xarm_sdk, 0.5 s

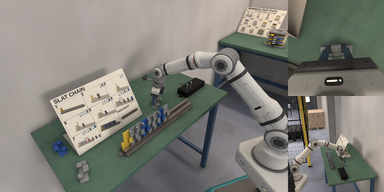R 458 -550 19, 18 -11 -98, -55 -83 0, 43. Base. Camera 766 409 782, -20 -79 -58, -96 29 -6
arm.set_servo_cartesian([457.9, -550.0, 19.0, -179.9, -12.2, -33.6])
arm.set_gripper_position(329)
base.move(0.0, 0.0, 0.0)

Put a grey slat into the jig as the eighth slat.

arm.set_servo_cartesian([456.8, -549.1, 32.4, -179.9, -12.2, -33.5])
arm.set_gripper_position(370)
